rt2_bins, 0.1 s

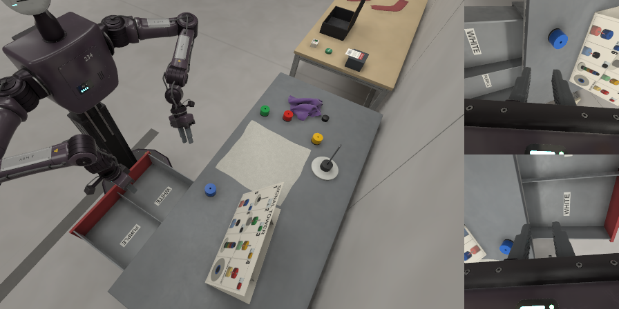R 473 -219 1034, 15 10 -98, -99 0 -15, 30. L 505 95 1011, 47 -34 -82, 88 8 47, 30. Base. Camera 1007 -362 1937, -27 46 -85, 84 54 3

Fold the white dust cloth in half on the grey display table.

0 128 128 128 128 128 128 186 126 137 128 134 135 125 185 128 128 128
